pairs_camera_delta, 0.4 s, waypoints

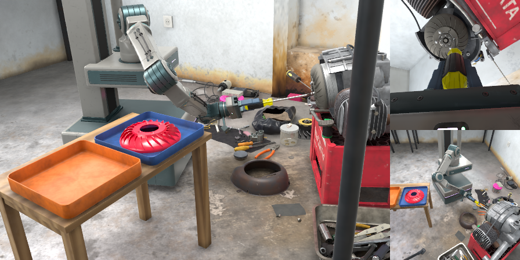R 253 -107 1681, 96 -17 -21, 27 44 86, 31. Base. Camera 952, -6 -91 -42

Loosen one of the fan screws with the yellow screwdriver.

position x=+3 y=-4 z=+2 rotation rx=-0.4 ry=-0.2 rz=-0.4 grip=-10 | base forward=+0 left=+0 turn_left=+0.0
